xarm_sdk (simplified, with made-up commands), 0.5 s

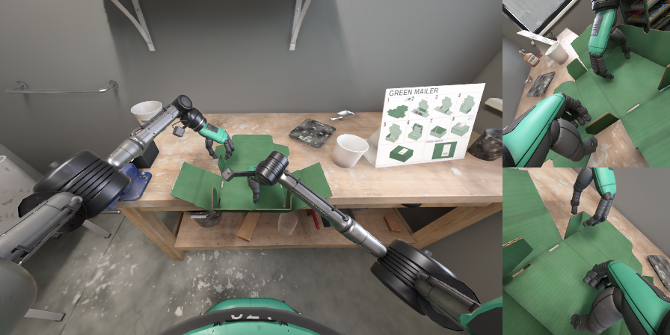R 455 -10 24, -9 4 -100, 98 16 -8, 60, tips 15 10 125, 21 84 126, 4 84 125, -12 85 122, -28 86 110. L 597 117 61, 0 -1 -100, 2 100 -1, 30, tips 15 -24 124, 21 -70 125, 4 -70 125, -12 -70 122, -28 -72 109. Base. Head 0 43. Camera 105 0 503, 70 0 -72, 0 -100 0
right.set_servo_cartesian([454.6, -9.9, 24.2, -175.3, -3.1, 99.0])
right.set_gripper_position(528)
right.move_thumb(15.0, 9.7, 124.7)
right.move_index(20.9, 84.3, 125.6)
right.move_middle(4.2, 84.4, 125.3)
right.move_ring(-12.4, 85.3, 121.7)
right.move_little(-27.7, 86.5, 109.6)
left.set_servo_cartesian([597.3, 117.4, 61.4, -179.6, -0.2, 178.9])
left.set_gripper_position(266)
left.move_thumb(14.9, -24.5, 124.3)
left.move_index(20.7, -69.6, 125.2)
left.move_middle(4.1, -69.6, 125.1)
left.move_ring(-12.4, -69.9, 121.6)
left.move_little(-27.5, -71.9, 109.2)
base.move(0.0, 0.0, 0.0)
head.move(-0.3, 42.9)

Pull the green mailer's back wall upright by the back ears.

right.set_servo_cartesian([454.3, -9.9, 7.4, -175.1, -3.4, 99.0])
right.set_gripper_position(531)
right.move_thumb(15.2, 9.2, 124.7)
right.move_index(20.6, 84.7, 125.5)
right.move_middle(4.2, 84.7, 125.2)
right.move_ring(-12.4, 84.9, 121.7)
right.move_little(-27.8, 86.5, 109.6)
left.set_servo_cartesian([596.5, 115.5, 52.1, -179.6, -0.3, 178.8])
left.set_gripper_position(267)
left.move_thumb(15.1, -24.3, 124.5)
left.move_index(20.6, -69.6, 125.2)
left.move_middle(4.2, -69.6, 125.0)
left.move_ring(-12.4, -69.5, 121.7)
left.move_little(-27.5, -71.8, 109.2)
